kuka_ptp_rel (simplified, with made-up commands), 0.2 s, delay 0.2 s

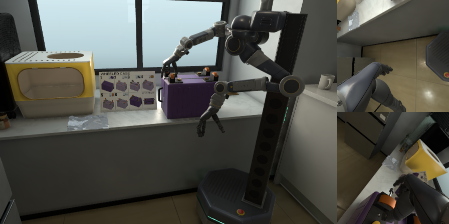R joints 18 92 -106 80 79 -40 25, 556 31 982, 0 0 -100, 72 70 0, 55, tips 15 -1 124, 15 94 126, 6 43 74, -10 40 66, -21 39 59. L joints -13 -58 17 130 0 -63 -1, 128 306 812, -44 26 -86, -90 -4 44, 96, tips 15 12 123, 21 -106 124, 4 -106 125, -13 -107 122, -28 -104 102. Torso joints 633. Base. Camera -195 1326 1392, 45 -79 -41, -86 -51 3

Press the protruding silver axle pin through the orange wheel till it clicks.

R: PTP_REL {A1 -0.06, A2 -0.43, A3 -0.22, A4 -0.14, A5 -0.47, A6 0.28, A7 0.16}
R: GRIP(54.8)
